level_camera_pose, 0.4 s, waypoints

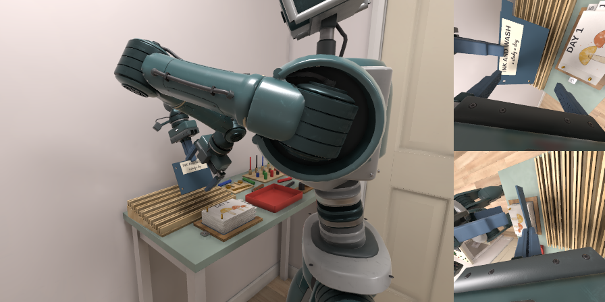R -123 235 899, 31 91 -27, -68 41 61, 2. L -91 258 814, -51 73 45, 53 68 -50, 110. Base. Camera 452, 0 23 97, 100 1 0
R469559475531591473432541561002 L477564453449573545553568450110 B500500500

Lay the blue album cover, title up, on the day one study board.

R473554482543582462439558554000 L473560462439558554543581461110
